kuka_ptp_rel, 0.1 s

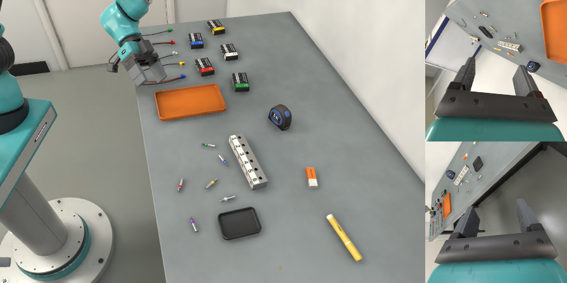R joints 40 4 131 93 39 64, 419 -402 164, 84 29 -45, 7 -89 -45, 71. L joints 4 19 119 81 27 81, 544 174 166, 58 -63 -52, 45 78 -43, 72. Camera 779 -514 759, -5 63 -77, 99 12 4

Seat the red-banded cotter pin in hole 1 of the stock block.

R: PTP_REL {A1 -2.63, A2 1.71, A3 -2.01, A4 -4.51, A5 0.67, A6 2.29}
R: GRIP(52.0)
L: PTP_REL {A1 -0.78, A2 0.65, A3 -1.65, A4 -2.81, A5 0.69, A6 -5.46}
L: GRIP(31.9)
